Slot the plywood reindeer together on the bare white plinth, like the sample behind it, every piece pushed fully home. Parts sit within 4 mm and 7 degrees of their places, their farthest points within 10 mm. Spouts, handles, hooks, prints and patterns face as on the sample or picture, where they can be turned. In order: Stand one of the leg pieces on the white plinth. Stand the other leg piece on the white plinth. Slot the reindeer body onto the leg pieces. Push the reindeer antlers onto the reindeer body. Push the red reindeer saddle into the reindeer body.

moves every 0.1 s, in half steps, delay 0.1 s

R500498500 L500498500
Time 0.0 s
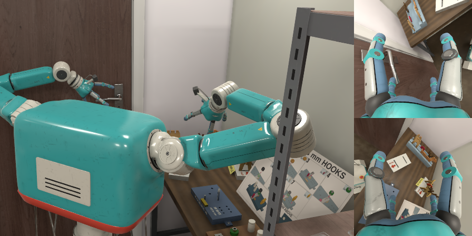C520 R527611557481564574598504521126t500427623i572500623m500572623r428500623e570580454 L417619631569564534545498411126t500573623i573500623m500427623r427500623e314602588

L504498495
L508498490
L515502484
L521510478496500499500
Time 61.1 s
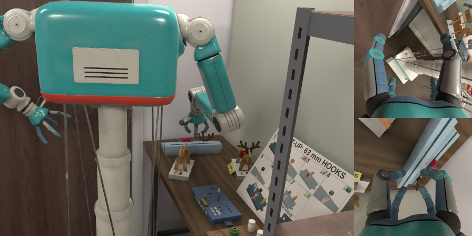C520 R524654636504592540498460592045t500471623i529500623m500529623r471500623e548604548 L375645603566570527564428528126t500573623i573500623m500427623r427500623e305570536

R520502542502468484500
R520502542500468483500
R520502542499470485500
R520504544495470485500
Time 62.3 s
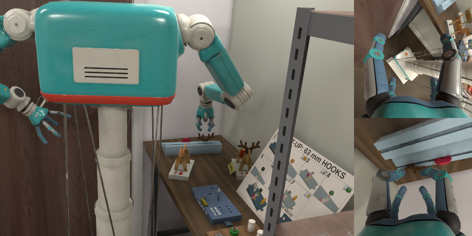C520 R536660663504597524429486569045t500471623i529500623m500529623r471500623e556591585 L375645603566570527564428528126t500573623i573500623m500427623r427500623e305570536

R510514523476476501500
R506516517476480501500
R504514512480484503500
R502508507486488503500
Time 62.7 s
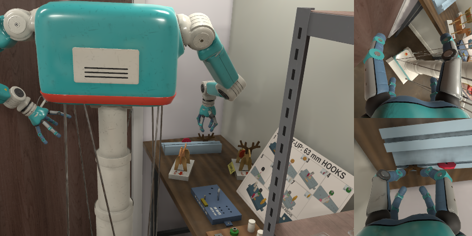C520 R538664667501600506418497558045t500471623i529500623m500529623r471500623e550586598 L375645603566570527564428528126t500573623i573500623m500427623r427500623e305570536

R503504503491492501500
hold
hold
hold
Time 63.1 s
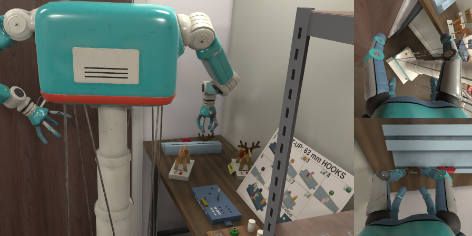C520 R538665668500600500415500553045t500471623i529500623m500529623r471500623e547585601 L375645603566570527564428528126t500573623i573500623m500427623r427500623e305570536

R501506498t500504500i495500500m500496500r504500500
R501514498
R499522497498500499500t500504500m500496500
R499526497t500504500i495500500m500496500r504500500
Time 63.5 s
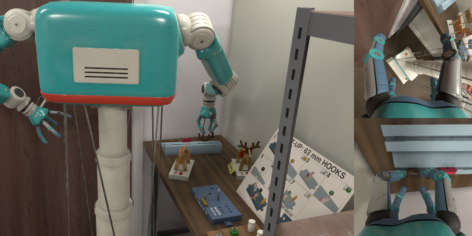C520 R538668668500600500416500554039t500474623i525500623m500526623r473500623e545585602 L375645603566570527564428528126t500573623i573500623m500427623r427500623e305570536

R501526498t500504500i495500500m500496500
R501524498t500504500i495500500m500496500r504500500
R500522500t500504500i495500500m500496500r504500500
R500520500t500504500i495500500m500496500
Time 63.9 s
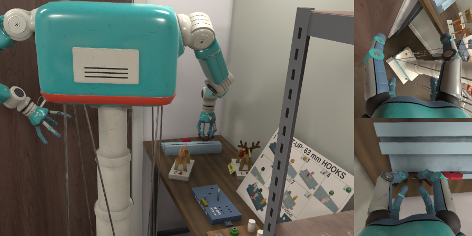C520 R538674668500600499415501553030t500479623i520500623m500522623r477500623e540585605 L375645603566570527564428528126t500573623i573500623m500427623r427500623e305570536

R498514499t500504500i495500500m500496500r504500500
R501508498t500504500i495500500m500496500r504500500
Rt500504500i495500500m500496500r504500500
Rt500504500i495500500m500495500r504500500
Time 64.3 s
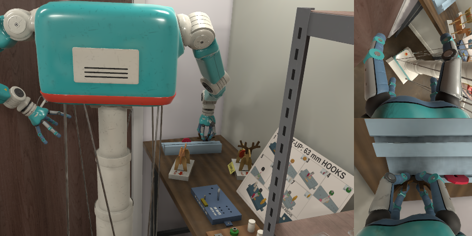C520 R538677668500600499415501553021t500484623i515500623m500518623r481500623e537585607 L375645603566570527564428528126t500573623i573500623m500427623r427500623e305570536

Rt500504500i495500500m500495500r504500500
Rt500504500i494500500m500495500r504500500
Rt500504500i494500499m500495500r504500500
Rt500504500i499500499m500500499r504500500
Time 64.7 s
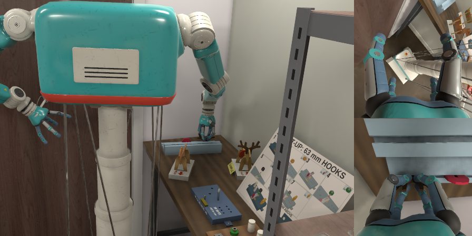C520 R538677668500600499415501553012t500489623i510500624m500514624r485500623e537585607 L375645603566570527564428528126t500573623i573500623m500427623r427500623e305570536

Rt500501500i497500499m500498499r501500500
Rt500512493i479500487m500479488r519500489
Rt500523482i464500469m500464472r533500473
Rt500529473i459500454m500459458r539500459
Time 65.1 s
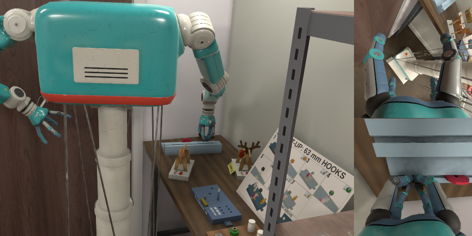C520 R538677668500600499415501553007t500492623i508500623m500511623r488500622e538585607 L375645603566570527564428528126t500573623i573500623m500427623r427500623e305570536

Rt500528475i460500455m500460459r538500462
Rt500525477r538500461
hold
R498496499
hold
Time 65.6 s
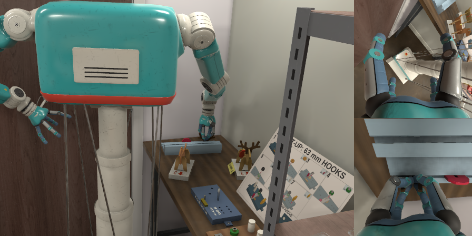C520 R538677668500600499415501553003t500494620i508500623m500511622r489500622e538585607 L375645603566570527564428528126t500573623i573500623m500427623r427500623e305570536

hold
R500486500
R501476498
R500478496503500499500
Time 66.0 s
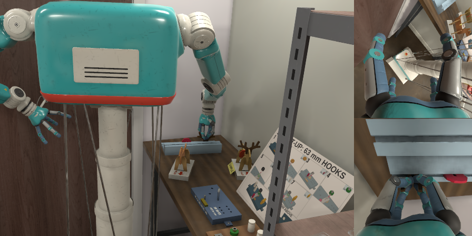C520 R538675668500600499415501553003t500494620i508500623m500511622r489500622e540586605 L375645603566570527564428528126t500573623i573500623m500427623r427500623e305570536

R498480493507500498500
R495476485513502499500
R492470476519504496500
R488468463526504495500
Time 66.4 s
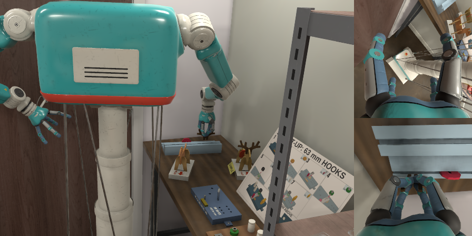C520 R537670665502600509416497555003t500494620i508500623m500511622r489500622e550589595 L375645603566570527564428528126t500573623i573500623m500427623r427500623e305570536

R483466455532506495500
R478462445533508498500
R473460436530508499500e542510407
R468460428525508501500
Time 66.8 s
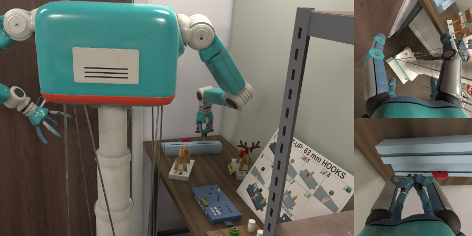C520 R533662654506595532420486558003t500494620i508500623m500511622r489500622e561593574 L375645603566570527564428528126t500573623i573500623m500427623r427500623e305570536

R463460417518510505500
R463460413509510505500
R463462413502510507500
R464464415495510509500
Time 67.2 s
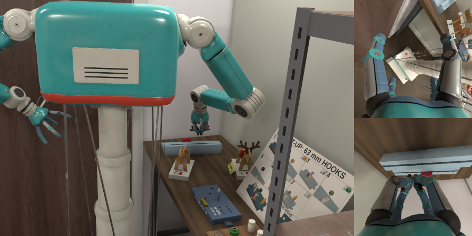C520 R525653635505592539425477563003t500494620i508500623m500511622r489500622e564594556 L375645603566570527564428528126t500573623i573500623m500427623r427500623e305570536

R467468419488510508500
R470472428482508508500
R474478441476508506500
R479482449470508506500
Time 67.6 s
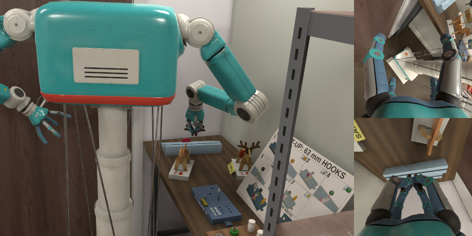C520 R519647619502596527432482571003t500494620i508500623m500511622r489500622e564594549 L375645603566570527564428528126t500573623i573500623m500427623r427500623e305570536

R479482454468506505500
R478482446473506503500
R474482434478508502500
R468482421483510500500
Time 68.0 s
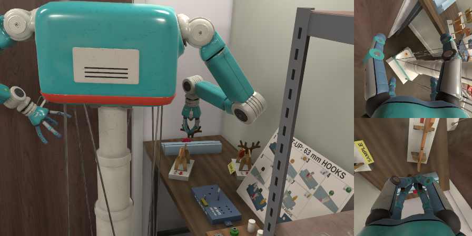C520 R514643606501600507436495577003t500494620i508500623m500511622r489500622e562595549 L375645603566570527564428528126t500573623i573500623m500427623r427500623e305570536

R466482414490512498500e477514453
R469488419494512498500
R471494429494510498500
R480498452494506498500
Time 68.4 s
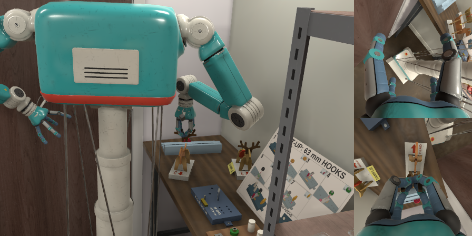C520 R507641589502600501443501582003t500494620i508500623m500511622r489500622e558598539 L375645602566570527564428528126t500573623i573500623m500427623r427500623e305570536

R487500472496504499500
R494500487
hold
hold
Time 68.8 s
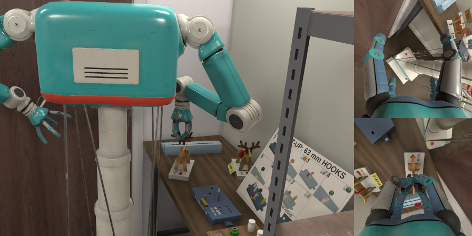C520 R506641585503600499445502583003t500494620i508500623m500511622r489500622e557598537 L375645603566570527564428528126t500573623i573500623m500427623r427500623e305570536

hold
hold
hold
R502500501
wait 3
R499502497500502500500
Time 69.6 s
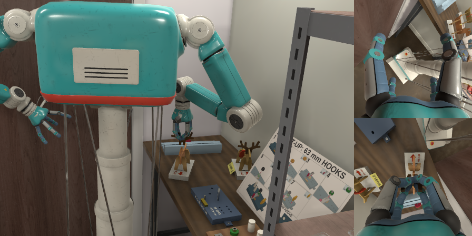C520 R506641585503600499445502583003t500494620i508500623m500511622r489500622e557598537 L375645603566570527564428528126t500573623i573500623m500427623r427500623e305570536

R497506497
R497508497
R499508497500502500500
R499508497
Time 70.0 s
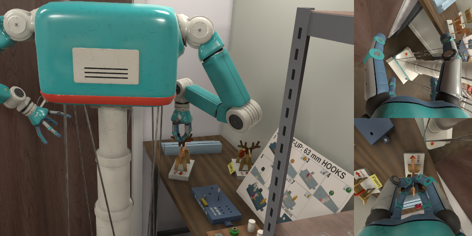C520 R505643585503600499446502584003t500494620i508500623m500511622r489500622e556598536 L375645603566570527564428528126t500573623i573500623m500427623r427500623e305570536

R500508500
R500506500
R500506500
R500508500
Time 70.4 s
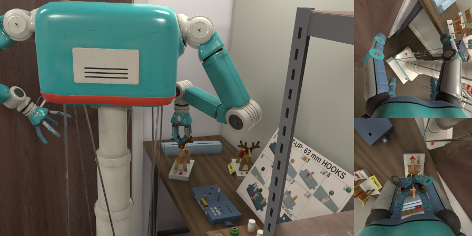C520 R505645585503600499446502584003t500494620i508500623m500511622r489500622e556598535 L375645603566570527564428528126t500573623i573500623m500427623r427500623e305570536

R501508498
hold
hold
hold
R501504503
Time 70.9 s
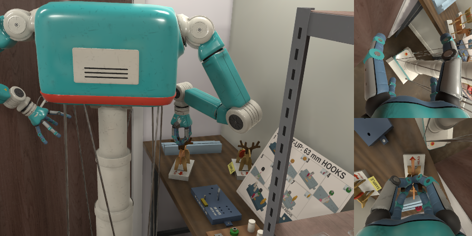C520 R505647584503600499446502584003t500494620i508500623m500511622r489500622e556598535 L375645603566570527564428528126t500573623i573500623m500427623r427500623e305570536

R501508503
R499512502
R499514502
R500514500
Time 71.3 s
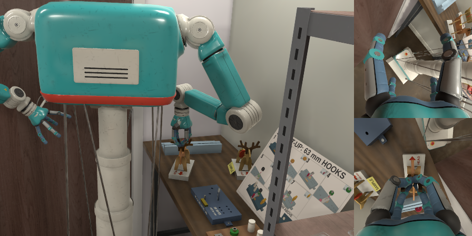C520 R505649585503600499446502584003t500494620i508500623m500511622r489500622e556598535 L375645603566570527564428528126t500573623i573500623m500427623r427500623e305570536

R500510500
R500506500
hold
hold
R500498500t500523480i462500461m500463464r536500466
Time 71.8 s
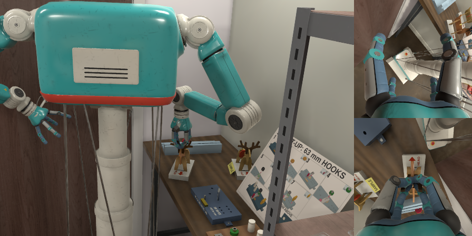C520 R505650585503600499446502584003t500494620i508500623m500511622r489500622e556598535 L375645603566570527564428528126t500573623i573500623m500427623r427500623e305570536

R500496500t500511492i477500481m500476483r523500484
Rt500495500i500500496m500497497r503500497
R500496500t500489503i509500500m500506501r494500501
Rt500487504i510500501m500507501
R500496500t500488504i509500501m500507501r493500502
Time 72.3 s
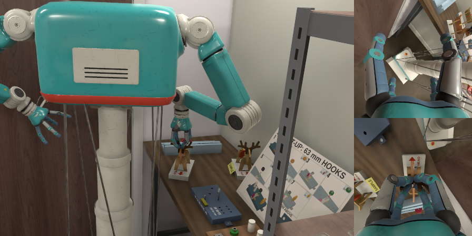C520 R505650585503600499446502584016t500485622i514500622m500515623r485500622e556598535 L375645603566570527564428528126t500573623i573500623m500427623r427500623e305570536

R502488501500498504500t500495501i504500500m500504500r497500501
R503480499502498505500t500501500i501500500m500501500
R503484497i499500500
Rm500499500r501500500
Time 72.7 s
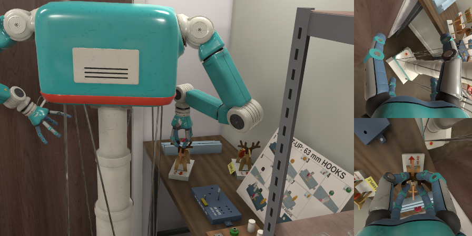C520 R506648585501600500445500584023t500482624i518500623m500518623r482500623e557597534 L375645603566570527564428528126t500573623i573500623m500427623r427500623e305570536

R500498500499500502500
hold
hold
R501500498t500505500i497500500m500496500r504500500
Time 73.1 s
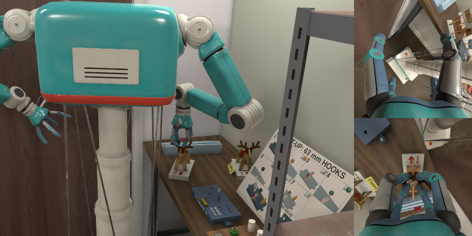C520 R506648585500600500445500584021t500483623i517500623m500517623r483500623e557597534 L375645603566570527564428528126t500573623i573500623m500427623r427500623e305570536

Rt500506500i496500500r505500500
R500500500t500506500i496500500m500495500r505500500
R500502500t500506500i496500500m500495500r505500500
Rt500506500i495500500m500495500r505500500
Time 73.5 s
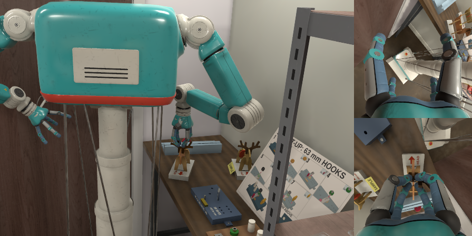C520 R506648585500600500445500584010t500490624i514500623m500513623r488500623e558597534 L375645603566570527564428528126t500573623i573500623m500427623r427500623e305570536

R500502500t500506500m500495500r506500500
R500504500t500506500i501500500m500494500r506500500
R500506500t500502499m500494499r506500499
R502510501i501500500m500493500r502500499
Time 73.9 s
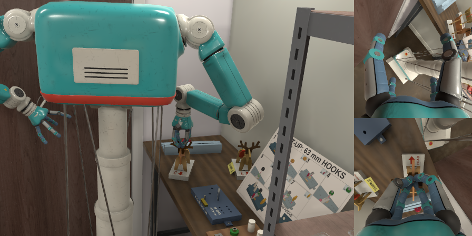C520 R506649585500600500445500584002t500493625i513500623m500508624r491500625e557597534 L375645602566570527564428528126t500573623i573500623m500427623r427500623e305570536

R502516501t500511494i488500494m500489493r513500492
Rt500524484i470500480m500473478r530500477
Rt500533472i460500462m500462458r541500458
R504514501t500535468i460500458m500460454r543500452
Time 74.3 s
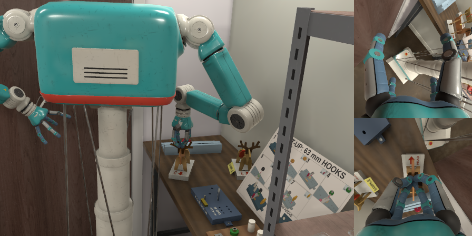C520 R506649585500600500445500584001t500493624i511500623m500507624r492500624e557597534 L375645602566570527564428528126t500573623i573500623m500427623r427500623e305570536

hold
Rt500534470i460500459m500460455r542500453
R503506499t500524480i469500473m500470470r532500469
R503500499t500500494i495500493m500496492r506500491
R502498501t500483498i516500500m500519499r482500498
Rt500477500i520500501m500523500r478500500
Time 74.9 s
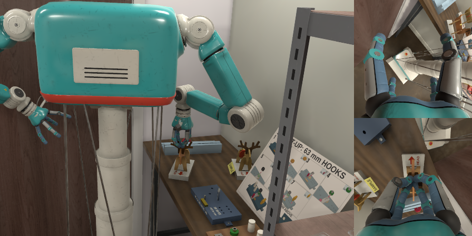C520 R506649585500600500445500584004t500492622i511500621m500509622r491500622e558597534 L375645603566570527564428528126t500573623i573500623m500427623r427500623e305570536

Rt500475502i523500503m500525502r475500502
Rt500488501i511500501m500513501r487500501
Rt500498500i503500500m500503500r497500500
Rm500498500
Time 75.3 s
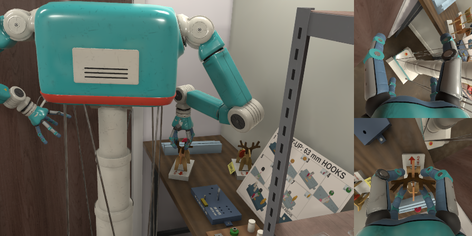C520 R506649585500600500445500584050t500468623i531500623m500531623r469500623e558597534 L375645603566570527564428528126t500573623i573500623m500427623r427500623e305570536

R500492500t500503500i498500500
R500486500
R500478500
R500470504
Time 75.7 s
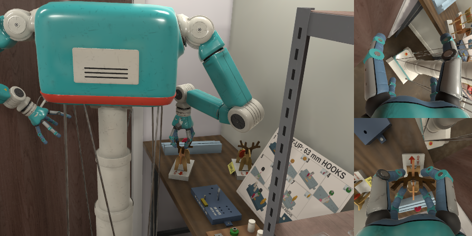C520 R506647585500600500445500584045t500471623i529500623m500529623r470500623e558597535 L375645603566570527564428528126t500573623i573500623m500427623r427500623e305570536

R501468520503498499500
R503472536503494499500
R506482558504492501500
R509496576504490501500
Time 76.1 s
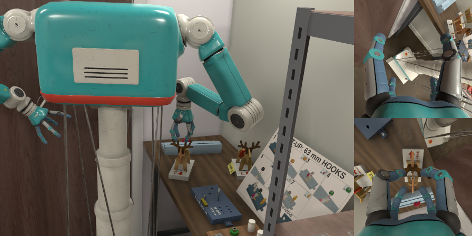C520 R506641591500600502443499582045t500471623i529500623m500529623r470500623e558598542 L375645603566570527564428528126t500573623i573500623m500427623r427500623e305570536

R510506585506488500500
R508512585511488500500
R508514574519490501500
R509514561525492501500
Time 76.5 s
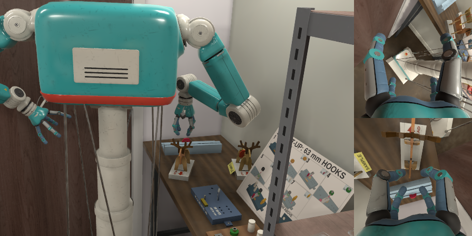C520 R508644609499600508436493576045t500471623i529500623m500529623r470500623e559598553 L375645603566570527564428528126t500573623i573500623m500427623r427500623e305570536

R507512548530492501500
R506512545530492499500
R506516552529492498500
R506520562525490497500
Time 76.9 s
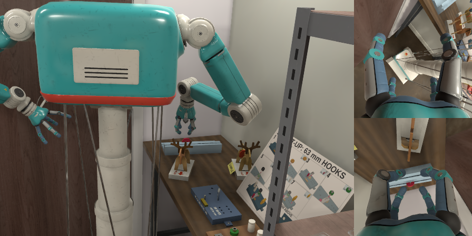C520 R509647621498596529431478569045t500471623i529500623m500529623r470500623e560597553 L375645602566570527564428528126t500573623i573500623m500427623r427500623e305570536

R509524576517490496500
R510528585508488495500
R511532590500488494500
R509536587493488495500
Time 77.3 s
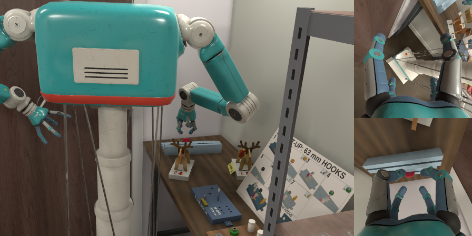C520 R511653639499592539424474560045t500471623i529500623m500529623r470500623e558597565 L375645603566570527564428528126t500573623i573500623m500427623r427500623e305570536

R510536581484488496500
R509534572476490495500
R506532558469492497500
R504530545468494499500
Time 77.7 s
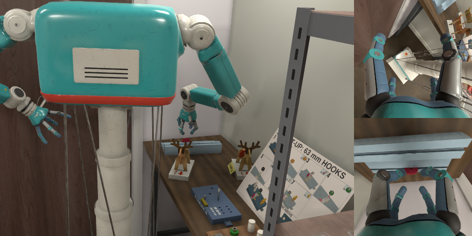C520 R513662656500597525418485556045t500471623i529500623m500529623r470500623e550595585 L375645603566570527564428528126t500573623i573500623m500427623r427500623e305570536

R505526532470494499500
R503522520475496499500
R503514510481498499500
R500508504489498500500
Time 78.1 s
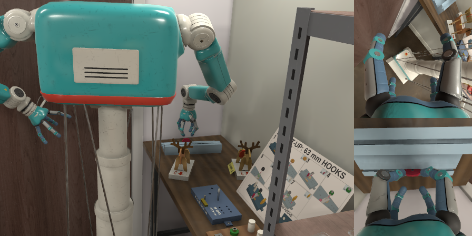C520 R513669662500600504416498554045t500471623i529500623m500529623r470500623e541591598 L375645603566570527564428528126t500573623i573500623m500427623r427500623e305570536

hold
R501498498498500499500
hold
hold
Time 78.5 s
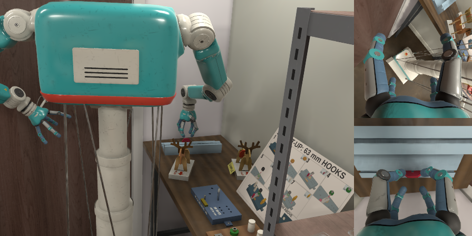C520 R513669662500600500415500553045t500471623i529500623m500529623r470500623e540591599 L375645603566570527564428528126t500573623i573500623m500427623r427500623e305570536

R499504502t500503500i497500500m500497500r503500500
R500510504t500504500i496500500r504500500
R500516504t500504500m500496500
R499520504t500504500i496500500m500496500r504500500
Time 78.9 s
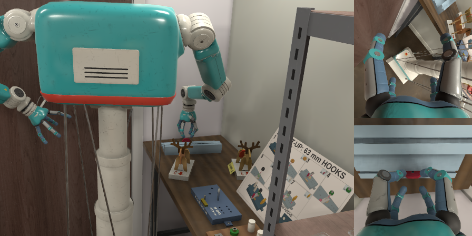C520 R513671663500600499415500553039t500474623i527500623m500527623r473500623e538591600 L375645603566570527564428528126t500573623i573500623m500427623r427500623e305570536

R499520502t500504500i496500500r504500500
R500518500t500504500i496500500m500496500
R501512498t500504500i496500500m500496500r504500500
R501506498t500504500i496500500r504500500
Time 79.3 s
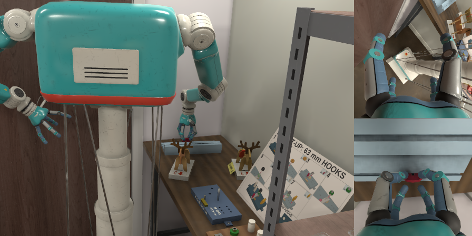C520 R513676663500600499415500553031t500479623i522500623m500523623r477500623e535591602 L375645603566570527564428528126t500573623i573500623m500427623r427500623e305570536

R500502500t500504500i496500500m500496500
Rt500504500i496500500m500496500r504500500
Rt500504500i496500500m500496500r504500500
Rt500504500i496500500m500496500
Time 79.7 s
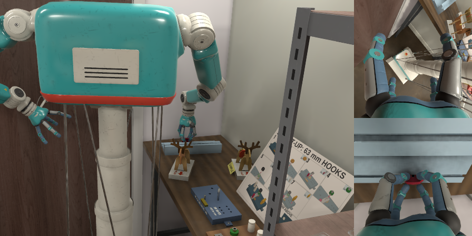C520 R513677663500600499415501553021t500484623i518500623m500519623r481500623e534591602 L375645603566570527564428528126t500573623i573500623m500427623r427500623e305570536

Rt500504500i496500500m500496500r504500500
Rt500504500i496500500m500496500r504500500
R501498498t500504500i495500500m500496500r504500500
Rt500504500i495500500m500496500r504500500
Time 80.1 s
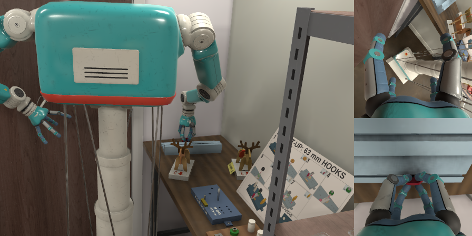C520 R513677663500600499415500553013t500489623i514500623m500514623r485500623e534591602 L375645603566570527564428528126t500573623i573500623m500427623r427500623e305570536

Rt500499500i495500500m500495500r505500500
Rt500499500i497500500m500501500r499500500
Rt500513492i482500489m500482489r518500489
Rt500526482i468500473m500468474r532500474
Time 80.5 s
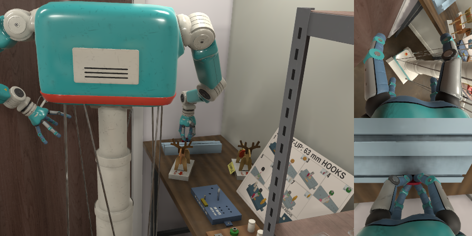C520 R513677663500600500415500553011t500489623i511500624m500513623r487500623e534591602 L375645603566570527564428528126t500573623i573500623m500427623r427500623e305570536

Rt500531473i461500457m500460459r539500460
Rt500529475i462500459m500462461r538500462
hold
Rt500527477
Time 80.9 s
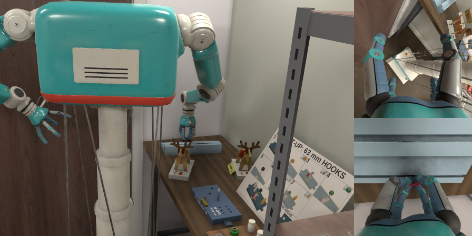C520 R513677663500600499415500553004t500493621i508500622m500511622r489500622e534591602 L375645603566570527564428528126t500573623i573500623m500427623r427500623e305570536

hold
hold
hold
hold
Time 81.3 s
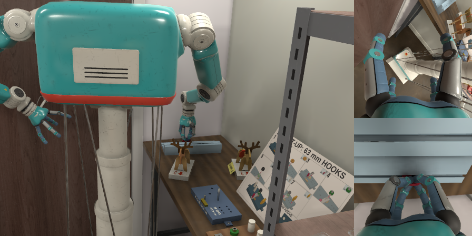C520 R513677663500600499415500553005t500493621i508500622m500511622r489500622e534591602 L375645603566570527564428528126t500573623i573500623m500427623r427500623e305570536

R501486498
R499476497
R500476496502500501500
R500480494506502500500
